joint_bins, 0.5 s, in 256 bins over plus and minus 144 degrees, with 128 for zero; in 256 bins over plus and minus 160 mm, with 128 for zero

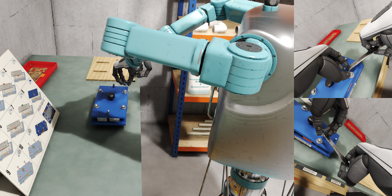R joints 96 43 -112 103 49 -44 62, 546 -165 81, 0 0 -100, 94 33 0, 0, tips 17 42 106, 19 51 108, 7 45 63. L joints 101 7 -115 89 50 -54 106, 547 -52 108, 2 -22 -98, -100 3 -3, 15, tips 15 -32 124, 24 -62 126, 6 -63 125. Torso joints 315. Base. Camera -35 855 635, 41 -77 -49, -87 -49 5

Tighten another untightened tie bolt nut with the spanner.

126 127 128 126 126 129 129 1 128 128 128 128 128 128 128 128 128 124 130 128 128 120 131 132 34 128 129 128 127 127 128 128 128 128 128 128 128 128
